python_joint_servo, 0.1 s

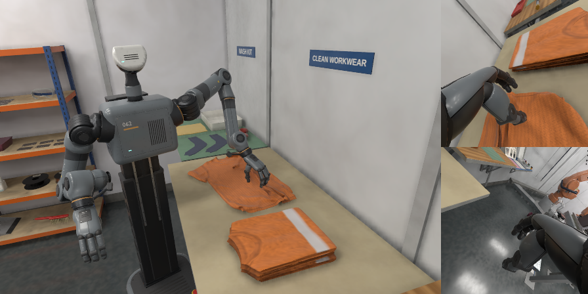R joints -19 23 -8 144 7 -86 24, 410 -279 192, 1 0 -100, 99 -10 1, 60, tips 17 9 124, 27 85 125, 6 85 124, -16 85 121. L joints 75 134 -146 135 -24 -25 117, 292 440 127, 0 -1 -100, -93 -37 0, 60, tips 17 -9 124, 27 -84 125, 6 -85 125, -16 -85 121. Torso joints 742. Base. Camera 1204 -269 791, -80 46 -38, 52 85 -6
right.servo_j([-0.324, 0.397, -0.135, 2.514, 0.114, -1.500, 0.413])
right.gripper.move(0.060)
right.move_thumb(0.017, 0.009, 0.124)
right.move_index(0.027, 0.085, 0.125)
right.move_middle(0.006, 0.085, 0.124)
right.move_ring(-0.016, 0.085, 0.121)
left.servo_j([1.311, 2.336, -2.543, 2.351, -0.424, -0.437, 2.047])
left.gripper.move(0.060)
left.move_thumb(0.017, -0.009, 0.124)
left.move_index(0.027, -0.084, 0.125)
left.move_middle(0.006, -0.085, 0.125)
left.move_ring(-0.016, -0.085, 0.121)
torso.move(0.742)
base.move(0.000, 0.000, 0.000)

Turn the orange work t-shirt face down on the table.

right.servo_j([-0.310, 0.398, -0.136, 2.500, 0.118, -1.503, 0.414])
right.move_thumb(0.017, 0.008, 0.124)
left.servo_j([1.310, 2.318, -2.536, 2.347, -0.405, -0.444, 2.045])
left.move_thumb(0.017, -0.008, 0.124)
left.move_index(0.027, -0.085, 0.125)
left.move_middle(0.006, -0.086, 0.125)
left.move_ring(-0.016, -0.086, 0.121)
base.move(-0.035, 0.000, -0.002)
